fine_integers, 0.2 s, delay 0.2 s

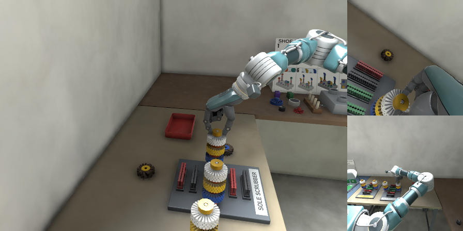R 602 -175 159, -1 0 -100, 99 -15 -1, 16, tips 15 24 124, 15 64 125, 6 45 62, -10 43 56, -22 42 51. Base. Camera 649 488 538, 12 -88 -45, -99 -13 1
60155,-17539,15867,-23819,-20420,137,1560,1497,2403,12395,1515,6441,12487,623,4484,6238,-1002,4260,5594,-2182,4154,5112,0,0,0

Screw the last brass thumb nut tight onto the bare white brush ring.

60074,-17531,15911,-27552,-15082,180,50,1648,3271,12212,1629,5538,12230,621,4464,6249,-1009,4310,5558,-2124,4079,5132,-5,5,6
